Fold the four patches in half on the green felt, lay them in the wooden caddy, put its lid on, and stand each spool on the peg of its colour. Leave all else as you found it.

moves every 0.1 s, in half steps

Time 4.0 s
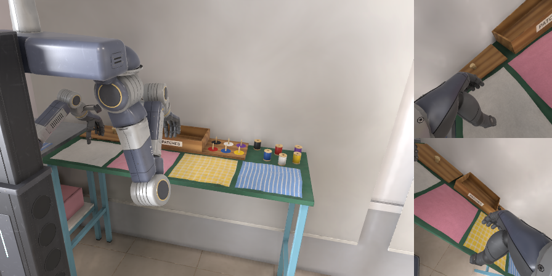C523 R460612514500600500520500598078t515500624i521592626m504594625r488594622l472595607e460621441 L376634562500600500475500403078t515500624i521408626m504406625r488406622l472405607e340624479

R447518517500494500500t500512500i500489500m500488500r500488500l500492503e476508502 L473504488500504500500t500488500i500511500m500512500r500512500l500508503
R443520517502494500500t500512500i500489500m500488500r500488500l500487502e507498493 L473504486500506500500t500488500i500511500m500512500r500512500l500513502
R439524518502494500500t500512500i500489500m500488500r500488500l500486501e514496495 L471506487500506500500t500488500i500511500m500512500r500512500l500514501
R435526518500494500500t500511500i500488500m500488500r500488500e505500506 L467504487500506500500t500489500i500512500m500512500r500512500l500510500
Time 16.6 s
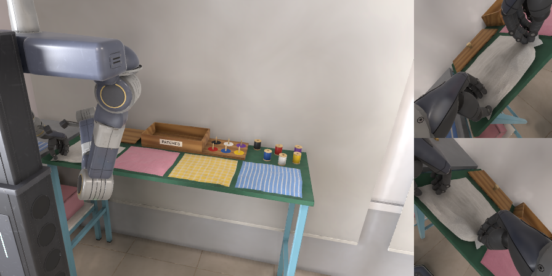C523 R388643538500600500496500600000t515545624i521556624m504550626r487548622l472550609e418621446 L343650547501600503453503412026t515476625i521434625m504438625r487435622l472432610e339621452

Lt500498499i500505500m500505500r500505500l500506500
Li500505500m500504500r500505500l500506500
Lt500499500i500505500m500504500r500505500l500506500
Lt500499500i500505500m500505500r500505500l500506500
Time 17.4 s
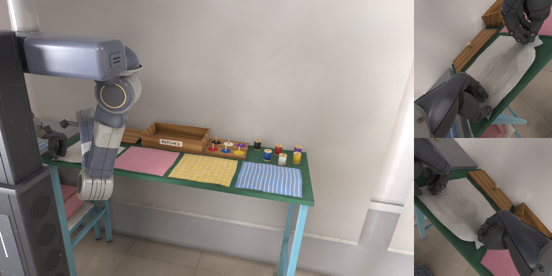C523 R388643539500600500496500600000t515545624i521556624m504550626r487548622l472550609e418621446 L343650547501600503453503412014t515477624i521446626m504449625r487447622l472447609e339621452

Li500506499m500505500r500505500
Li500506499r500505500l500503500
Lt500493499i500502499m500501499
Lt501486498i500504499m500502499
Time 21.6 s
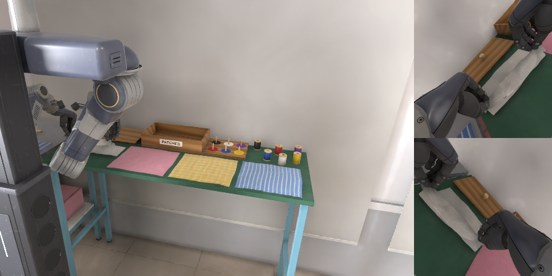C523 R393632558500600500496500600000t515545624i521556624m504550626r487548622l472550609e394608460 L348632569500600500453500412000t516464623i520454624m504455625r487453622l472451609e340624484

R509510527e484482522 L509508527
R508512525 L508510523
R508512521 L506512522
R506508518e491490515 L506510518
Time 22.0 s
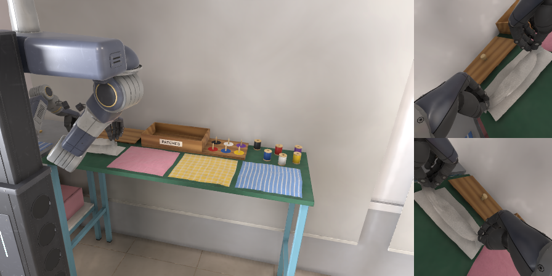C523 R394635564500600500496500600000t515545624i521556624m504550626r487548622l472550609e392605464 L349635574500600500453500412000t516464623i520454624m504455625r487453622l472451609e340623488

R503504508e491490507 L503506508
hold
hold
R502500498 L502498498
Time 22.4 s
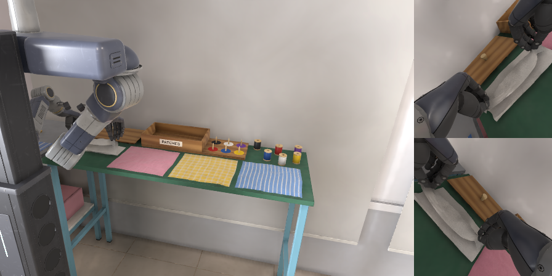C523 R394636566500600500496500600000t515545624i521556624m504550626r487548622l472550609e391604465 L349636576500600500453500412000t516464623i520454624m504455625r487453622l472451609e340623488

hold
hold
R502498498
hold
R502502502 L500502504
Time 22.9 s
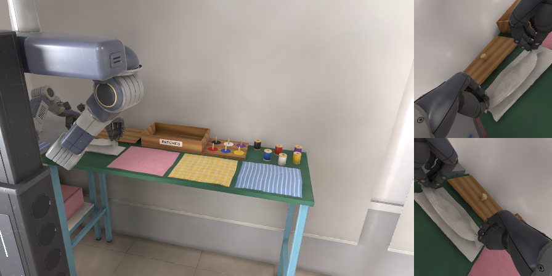C523 R395636566500600500496500600000t515545624i521556624m504550626r487548622l472550609e391604465 L349636576500600500453500412000t516464623i520454624m504455625r487453622l472451609e340623488

R505508508 L501506510
R507512513 L502512518
R509516515e495492513 L502514522
R509518515e489486513 L502518522
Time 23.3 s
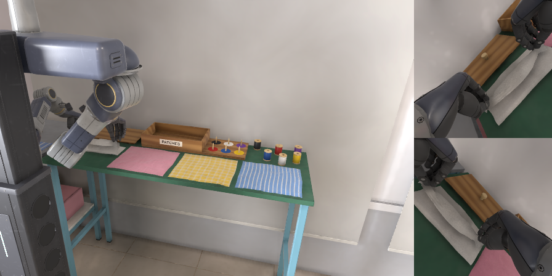C523 R396639569500600500496500600000t515545624i521556624m504550626r487548622l472550609e391603467 L349639580500600500453500412000t516464623i520454624m504455625r487453622l472451609e340623491

R505520516e491488513 L504520520
R505520514 L506520520
R505520512 L506520518
R505520510 L505518514
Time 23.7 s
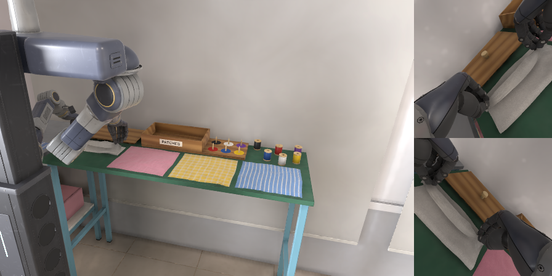C523 R397643572500600500496500600000t515545624i521556624m504550626r487548622l472550609e390602470 L350644585500600500453500412000t516464623i520454624m504455625r487453622l472451609e340622493

R505516508 L505516510
R502508504 L503508506
L502502500
hold
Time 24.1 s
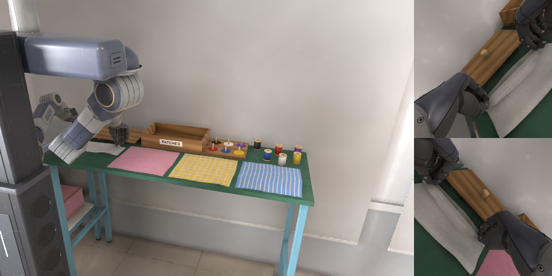C523 R397646574500600500496500600000t515545624i521556624m504550626r487548622l472550609e391602471 L350646587500600500453500412000t516464623i520454624m504455625r487453622l472451609e340622493

hold
R499498490 L499498490
R499498484 L499498484
hold
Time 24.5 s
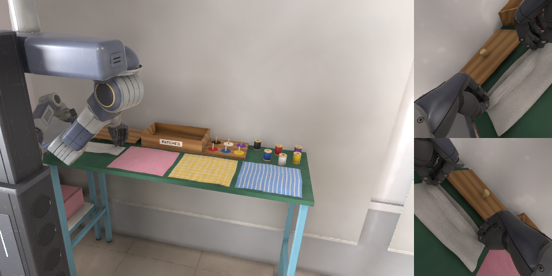C523 R397646572500600500496500600000t515545624i521556624m504550626r487548622l472550609e391603469 L350646585500600500453500412000t516464623i520454624m504455625r487453622l472451609e340622492

R501500494 L499498494
L500498498
hold
R502498498t504530483
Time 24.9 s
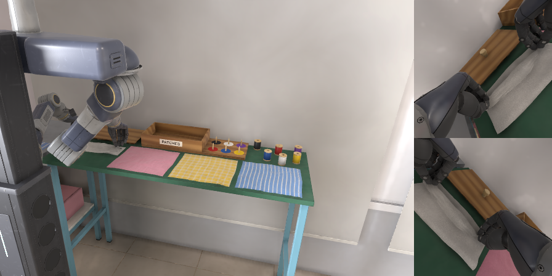C523 R397646572500600500496500600000t515545624i521556624m504550626r487548622l472550609e391603469 L350646585500600500453500412000t516464623i520454624m504455625r487453622l472451609e340622491

Rt503520489i499491496m500494496r500504500l499504500 L502498500t500494498i501501499m501498499r500496500l499496500
R502498500t501501497i500500499m500505498r500507500l498510501 Lt500501500i501492501m500489500r500490500l500492500
R502498502t500487501i500506501m500511500r500512500l500513500 L502498500t499506502i500489501m500487501r500486501l500486500
R502496502t500484502i500507502m500513500r500508500 L502496502i501488501m500486501r501491500
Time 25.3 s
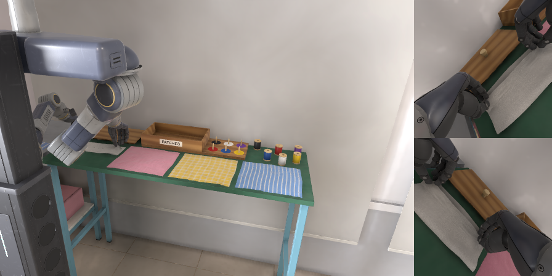C523 R397646572500600500496500600004t515539623i521560625m504558625r487558622l472561610e391603469 L350646585500600500453500412007t515466624i521445625m504443625r487442622l472440609e340622492

R502496502t499485502i500506501r500508500l501506499 Lt500505501i500489501r500492500l500493500
R502496502t500494500i500502500m500504500r500505500 L502496500m500495500l500496500
R502492500t500499500l500502500 L502492500
R502488500m500499500 L502488502
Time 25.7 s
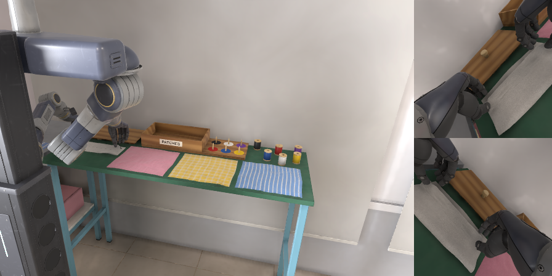C523 R397645573500600500496500600019t515530624i521563625m504564625r487564622l472565609e390602470 L350645586500600500453500412018t515469624i521437626m504437625r487436622l472435609e340622493

R502482502 L502482502
R502476502 L502476502
R502472500 L502472500
R502474500 L502472500
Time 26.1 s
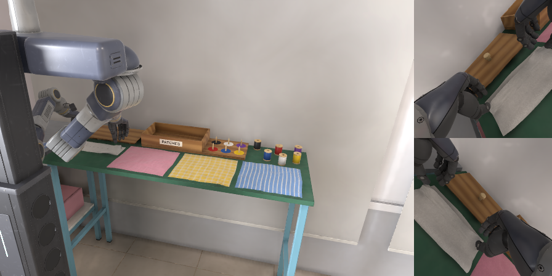C523 R397640573500600500496500600018t515530624i521563625m504563625r487564622l472566609e389600471 L350640586500600500453500412018t515469624i521437626m504436625r487436622l472435609e340621495

R500482500 L502482500
L502492500
hold
hold
R497500484502498500500t500494500i500506500m500506500r500506500l500506500 L500500482502502500500t500506500i500494500m500494500r500494500l501493500
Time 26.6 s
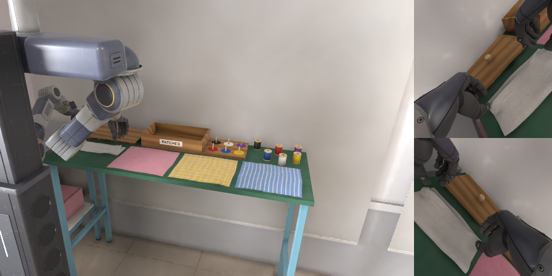C523 R397638574500600500496500600018t515530624i521563625m504563625r487564622l472566609e389599472 L351638587500600500453500412018t515469624i521437626m504436625r487436622l472435609e341621496

R493502472504496502500 L499502468504504498500
R491504469504496502500 L499502464504506498500t500505500
R491506471504496500500 L499504466504506498500
R492510475504496500500e515522470 L501510468504504498500
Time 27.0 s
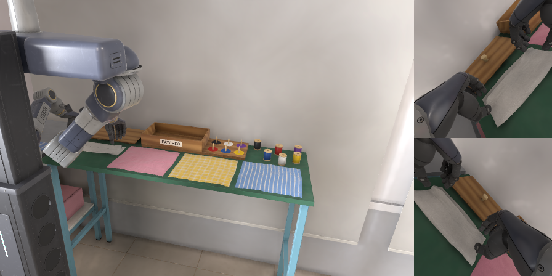C523 R395639569500600503494497600029t515525624i521569625m504569625r487570622l472571609e389603465 L350639581501600502450503413029t515475624i521431626m504431625r487430622l473428609e340623489

R492510479506496501500e517522472 L501512472504504498500
R492510479506496501500 L502510474504504498500
R494512478504496500500 L500512474504504498500
R494516480502496500500 L502516474504504498500
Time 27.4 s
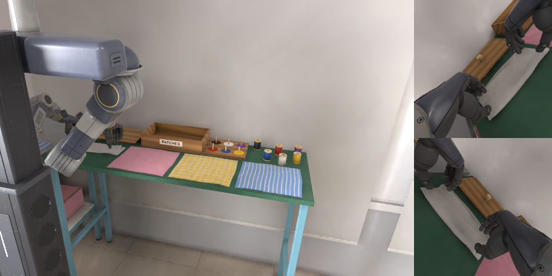C523 R393642564500600507490493599030t515524624i521569625m504569625r487570622l472572609e393607458 L350642574504600506448507415030t515475624i521431626m504431625r487430622l473428609e339624481

R494520482502496500500 L502518476
R495522484502498502500 L502522480502502500500
R497522488502498502500 L501522484
R499518492 L501518490
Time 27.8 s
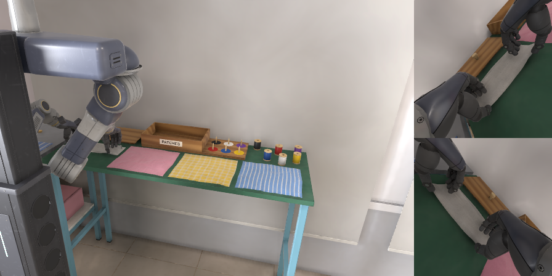C523 R392646561499600508488492599030t515524624i521569625m504569625r487570622l472572609e396610454 L350646571504600507446508416030t515475624i521431626m504431625r487430622l473428609e339625475

R500516496 L502516496
R502514498 L502514500
R502512498 L502510498500502500500
L502506498
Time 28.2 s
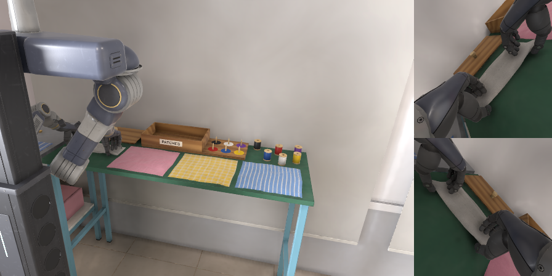C523 R391649561499600509488491599030t515525624i521569625m504569625r487570622l472572609e397610454 L350649570505600507446509416030t515475624i521431626m504431625r487430622l473428609e339624474

hold
hold
Rt500503500i500497500m500496500r500496500l500495500 Lt500497501i500505500m500504500r500505500l500504500
Rt500504500i500496500m500495500r500495500 Lt500496500i500506500m500505500r500506500l500505500
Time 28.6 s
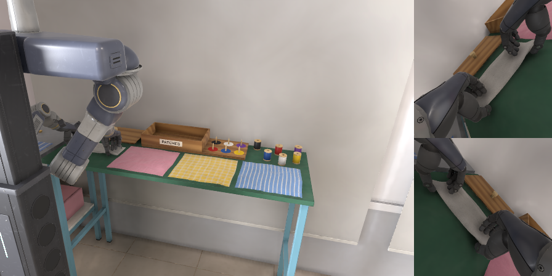C523 R391649560499600508488492599028t515525624i521569625m504568625r487569622l472570609e397610454 L350649570504600507446508417029t515475624i521432626m504431625r487431622l473429609e339625474

R502506500502500500500i500496500m500495500r500495500l501495500 Lt500495500i500506500m500505500r500506500
Rt500505500i500496500m500495500r500495500l501494500 L500506498502500498500t500494500i500506500m500505500r500506500l500505500
Ri500496500m500495500r500495500 Li500506500m500505500r500506500l500505500
Rt500505500i500496500m500495500r500495500l500495500 Lt501494500i500506500m500505500r500506500l500505500
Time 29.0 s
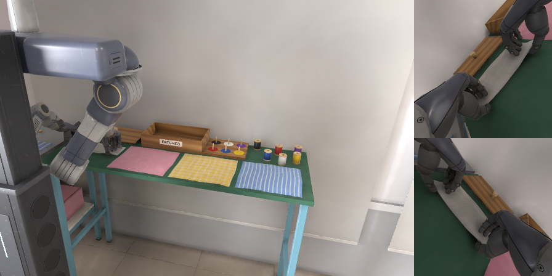C523 R391649560499600509488491599020t515528625i521563625m504561625r487562622l473563609e397610454 L350649570505600508446509417018t515472625i521440626m504438625r487439622l473436609e339625474

R502506500502500500500t500506500i500495500m500495500r500495500l500495500 Lt500494500i500506500m500505500r500506499l500505500
Ri500495500m500495500r500495500l500495500 Lt500493500i500506500m500505500r500506499l500505500
Rt500506500i500495500m500495500r500495500l500495500 L502506500502500500500t500493500i500507500m500505500r500506500l500505500
R502506502502500500500t500506500i500495500m500495500r500495500l500495500 Lt500492499i500507499m500505500r500505500l500505500
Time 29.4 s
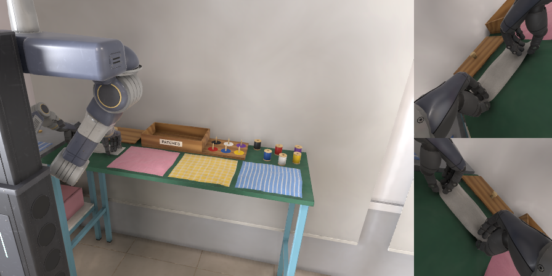C523 R391649560498600510488490599009t515532625i521557625m504555625r487556622l472557609e397611453 L350649570505600508446510417006t515467625i521447626m504444625r487447622l472442609e339625473

Rt500507500i500495500m500495500r500494500l500495500 Lt500492499i500506498m500505500r500505500l500505500
R502506500t500507500i500495500m500495500r500494500l500495500 Lt500492499m500506500r500505500l500505500
Rt500508500i500495500m500494500r500494500l500495500 Lt500492499i500503499m500506499l500505500
Rt500508499i500494499 Lt500492499l500505500
